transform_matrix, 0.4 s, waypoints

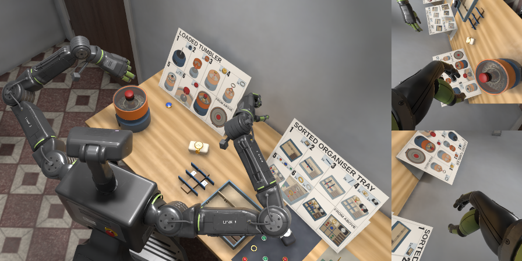R 498 -329 358, 64 -54 -54, 64 77 0, 46, tips 15 16 124, 24 77 125, 6 77 126, -10 40 66, -21 39 60. L 476 229 303, 56 8 -83, 4 99 12, 42, tips 15 -18 124, 24 -75 126, 6 -75 125, -10 -41 66, -21 -39 59. Base. Camera -410 -534 1522, 51 26 -82, 44 -90 -1
right matrix: -0.417 0.643 0.642 0.498 0.351 0.766 -0.539 -0.329 -0.839 0.000 -0.545 0.358; gripper: 0.046; thumb: 0.015 0.016 0.124; index: 0.024 0.077 0.125; middle: 0.006 0.077 0.126; ring: -0.010 0.040 0.066; little: -0.021 0.039 0.060
left matrix: -0.829 0.044 0.557 0.476 0.104 0.992 0.077 0.229 -0.549 0.122 -0.827 0.303; gripper: 0.042; thumb: 0.015 -0.018 0.124; index: 0.024 -0.075 0.126; middle: 0.006 -0.075 0.125; ring: -0.010 -0.041 0.066; little: -0.021 -0.039 0.059
base: 0.000 0.000 0.000

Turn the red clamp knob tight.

right matrix: -0.418 0.643 0.642 0.499 0.351 0.766 -0.539 -0.329 -0.838 -0.001 -0.546 0.358; gripper: 0.045; thumb: 0.015 0.016 0.125; index: 0.024 0.078 0.125
left matrix: -0.562 0.067 0.824 0.497 0.200 0.978 0.057 0.249 -0.803 0.197 -0.563 0.355; thumb: 0.016 -0.018 0.125; index: 0.024 -0.076 0.125; ring: -0.010 -0.041 0.065
